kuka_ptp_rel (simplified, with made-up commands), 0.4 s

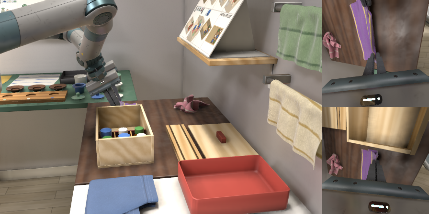R joints 109 -8 -122 106 -107 62 31, 548 118 47, 43 0 -90, -90 0 -43, 2. L joints 83 60 -97 133 54 -77 -12, 548 287 46, 42 0 -91, -91 0 -42, 9. Torso joints 629. Base. Camera 476 -1122 532, 18 92 -35, 98 -19 0

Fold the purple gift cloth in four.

R: PTP_REL {A1 -3.36, A2 -0.99, A3 0.32, A4 3.13, A5 -6.68, A6 5.39, A7 6.31}
R: GRIP(1.6)
L: PTP_REL {A1 -3.57, A2 1.12, A3 -1.40, A4 3.86, A5 -8.58, A6 -0.26, A7 4.22}
L: GRIP(6.8)
